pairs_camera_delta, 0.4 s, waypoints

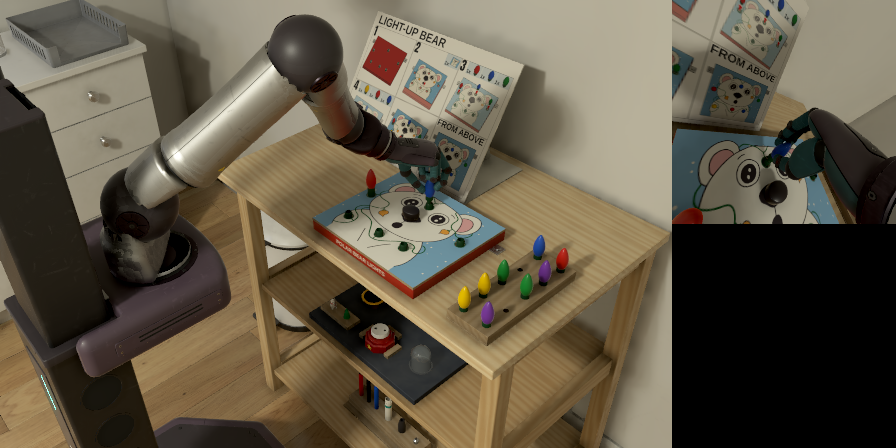R 182 -77 1405, 32 73 60, 94 -34 -8, 12, tips 15 33 124, 23 58 126, 5 60 125, -10 43 56, -22 41 51. Base. Camera 876, -5 -80 -60

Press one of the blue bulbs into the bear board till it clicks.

position x=+0 y=+5 z=+4 rotation rx=+0.1 ry=+0.0 rz=+0.0 grip=-12 thumb thumb_x=+3 thumb_y=+24 thumb_z=-9 index index_x=-2 index_y=-14 index_z=-6 middle middle_x=+0 middle_y=-10 middle_z=-4 ring ring_x=+0 ring_y=-1 ring_z=+0 little little_x=+1 little_y=+0 little_z=+1 | base forward=+0 left=+0 turn_left=+0.0
